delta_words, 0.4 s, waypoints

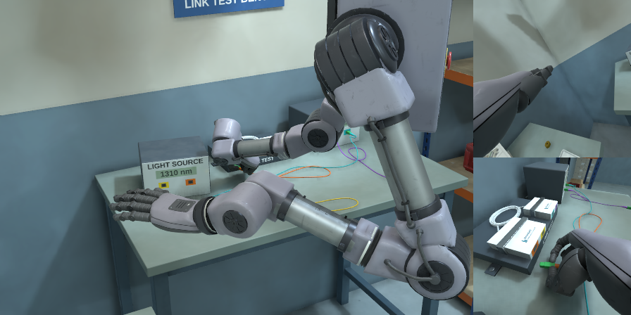R -19 768 1651, -32 87 39, 91 16 39, 0, tips 15 37 108, 22 56 109, 5 45 62, -12 43 56, -28 40 51. L -161 563 928, -43 85 31, 78 52 -34, 29, tips 56 -104 74, 30 -143 97, 5 -153 102, -20 -145 97, -44 -122 85. Base. Camera 789, -1 40 92, 100 3 0

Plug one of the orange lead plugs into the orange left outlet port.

R right 15 up 21 near 19 tipaway 0t502509496i499492496m500500500r500499501l500500500 L right 0 tipaway 0 close 1t499500500i500500500m500500500r500500500 B500500500
